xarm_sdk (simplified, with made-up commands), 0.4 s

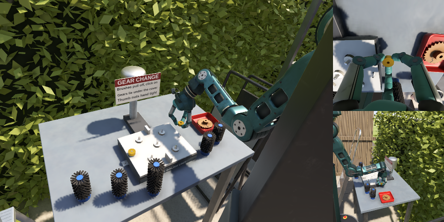R 337 335 61, 1 0 -100, 36 -93 0, 21, tips 0 -19 152, 15 9 152, -18 10 152. Base. Camera -390 206 624, 79 22 -57, 33 -94 10
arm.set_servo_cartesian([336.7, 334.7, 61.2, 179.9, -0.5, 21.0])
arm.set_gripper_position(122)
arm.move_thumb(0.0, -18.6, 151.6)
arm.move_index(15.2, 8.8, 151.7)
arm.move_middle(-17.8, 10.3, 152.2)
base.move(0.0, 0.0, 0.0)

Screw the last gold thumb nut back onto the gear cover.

arm.set_servo_cartesian([301.4, 327.2, 77.7, 180.0, -0.2, 38.2])
arm.set_gripper_position(37)
arm.move_thumb(0.0, -5.2, 145.1)
arm.move_index(-2.5, -1.5, 140.9)
arm.move_middle(0.3, -0.5, 141.9)
base.move(0.1, 0.0, 0.0)
